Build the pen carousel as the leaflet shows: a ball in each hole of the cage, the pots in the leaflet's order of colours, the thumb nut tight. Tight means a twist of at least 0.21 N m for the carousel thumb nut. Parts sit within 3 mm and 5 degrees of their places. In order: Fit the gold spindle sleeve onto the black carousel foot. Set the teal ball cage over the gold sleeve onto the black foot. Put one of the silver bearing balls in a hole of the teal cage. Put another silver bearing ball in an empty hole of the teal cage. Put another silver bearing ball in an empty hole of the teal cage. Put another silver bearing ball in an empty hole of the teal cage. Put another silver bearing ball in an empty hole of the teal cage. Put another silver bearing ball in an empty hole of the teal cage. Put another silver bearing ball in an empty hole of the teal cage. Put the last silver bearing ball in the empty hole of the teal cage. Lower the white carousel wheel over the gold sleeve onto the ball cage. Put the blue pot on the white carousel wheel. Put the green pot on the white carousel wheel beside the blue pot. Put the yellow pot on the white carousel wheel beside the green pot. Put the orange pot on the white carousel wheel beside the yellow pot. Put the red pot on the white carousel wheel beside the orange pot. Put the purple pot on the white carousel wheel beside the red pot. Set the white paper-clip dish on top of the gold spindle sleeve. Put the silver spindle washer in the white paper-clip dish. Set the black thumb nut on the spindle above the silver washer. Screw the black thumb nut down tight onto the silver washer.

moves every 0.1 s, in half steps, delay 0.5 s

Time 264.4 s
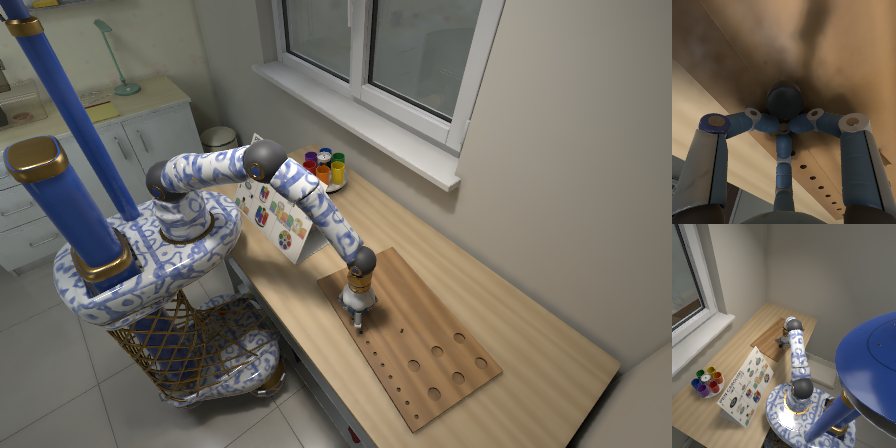C545 R514731384500600500584500446013t500485632i513507632m487507632e461612411

hold
Rm505496497
hold
R498494501
R498484501
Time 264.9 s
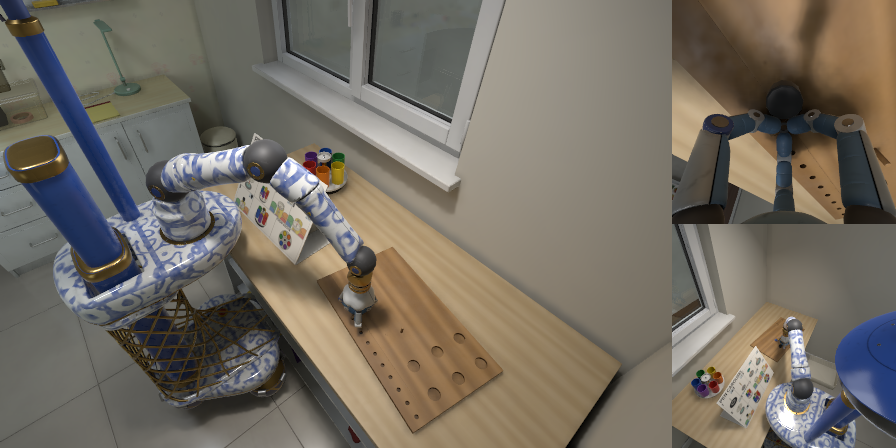C545 R514731384500600500584500446010t500487632i511506632m488507633e461612411

R501474502
R500470500
R500470500
R500472500
R500480500
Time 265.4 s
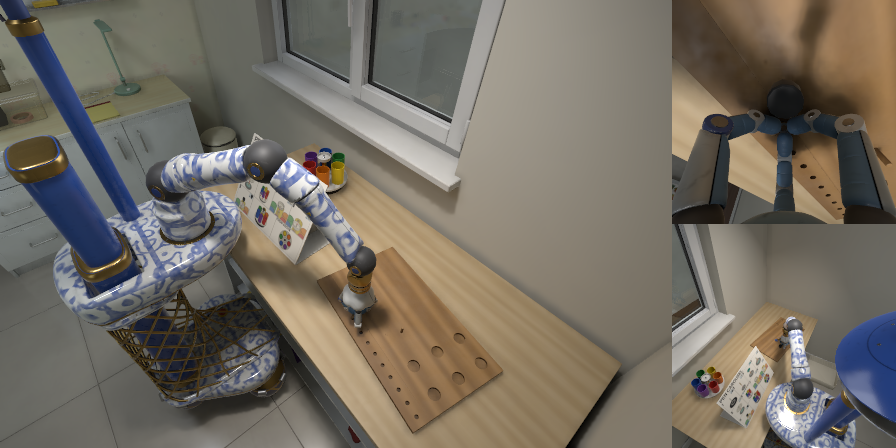C545 R514730384500600500584500446009t500487632i511506632m489507632e461611411

hold
hold
hold
R501488508t500503498i497498498m503497498
R501474523
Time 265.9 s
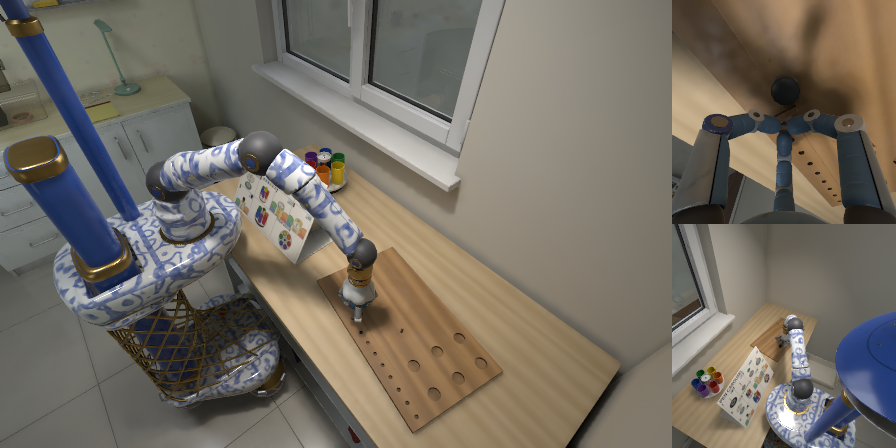C545 R514722384500600500584500446009t500487632i511506632m489507632e459606412

R504466550
R504468576
R508472596
R507478605
R506484608
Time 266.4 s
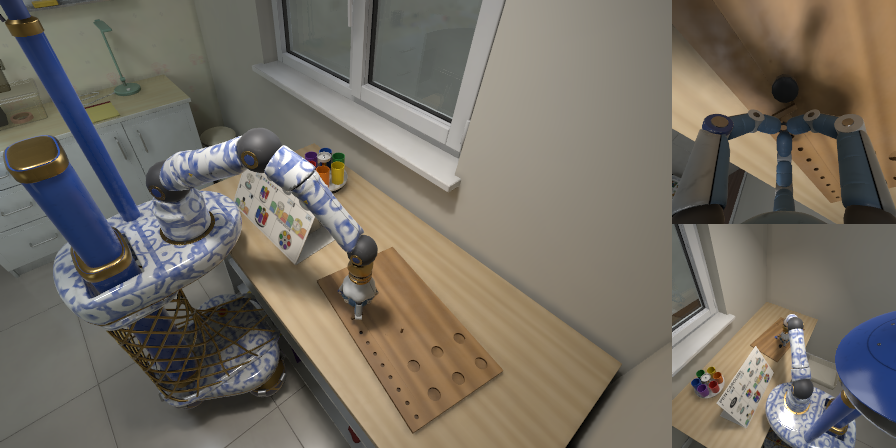C545 R514720386500600500584500446009t500487632i511506632m489507633e458604414

R505486611
R505488611
R503488611
R500490608
R496490608
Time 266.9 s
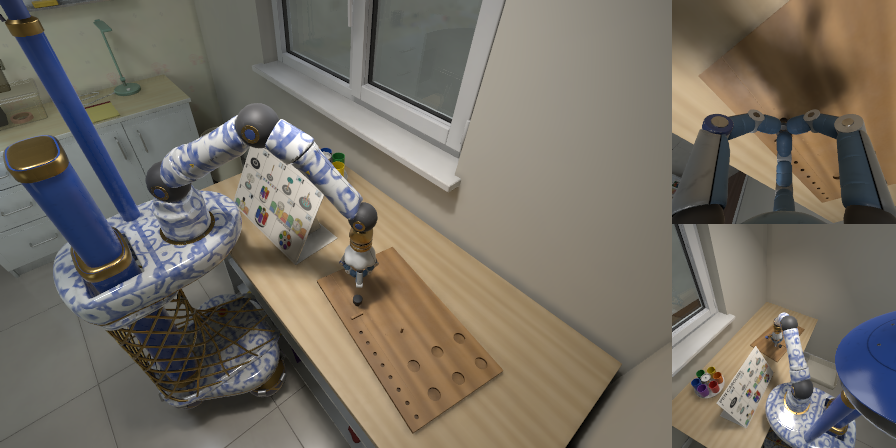C545 R516713411500600500584500446009t500487632i511506632m489507633e456597428

R493488607
R491486608
R487484608
R484484607
R480484606
